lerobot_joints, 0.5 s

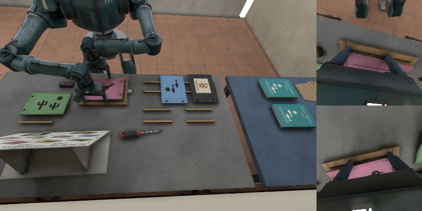R joints 77 33 -81 97 80 -92 -101, 468 -121 895, 0 1 -100, -29 -96 0, 100. L joints 80 2 -90 105 79 -92 87, 311 -78 894, 2 -1 -100, 27 96 -1, 100. Torso joints 375. Base. Camera 969 13 1583, -47 22 -85, 31 95 7
{"right_j1.pos": 77.1, "right_j2.pos": 32.9, "right_j3.pos": -81.5, "right_j4.pos": 96.7, "right_j5.pos": 79.9, "right_j6.pos": -92.4, "right_j7.pos": -100.5, "right_grip.pos": 91, "left_j1.pos": 79.6, "left_j2.pos": 2.2, "left_j3.pos": -90.2, "left_j4.pos": 105.1, "left_j5.pos": 78.9, "left_j6.pos": -91.8, "left_j7.pos": 87.2, "left_grip.pos": 91, "t1.pos": 374.6, "forward.pos": 0.0, "left.pos": 0.0, "turn_left.pos": 0.0}

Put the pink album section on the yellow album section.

{"right_j1.pos": 76.8, "right_j2.pos": 32.6, "right_j3.pos": -81.5, "right_j4.pos": 95.4, "right_j5.pos": 80.3, "right_j6.pos": -92.1, "right_j7.pos": -102.4, "right_grip.pos": 91, "left_j1.pos": 79.6, "left_j2.pos": 1.7, "left_j3.pos": -91.0, "left_j4.pos": 105.2, "left_j5.pos": 78.3, "left_j6.pos": -92.3, "left_j7.pos": 87.4, "left_grip.pos": 91, "t1.pos": 373.7, "forward.pos": 0.0, "left.pos": 0.1, "turn_left.pos": 0.0}
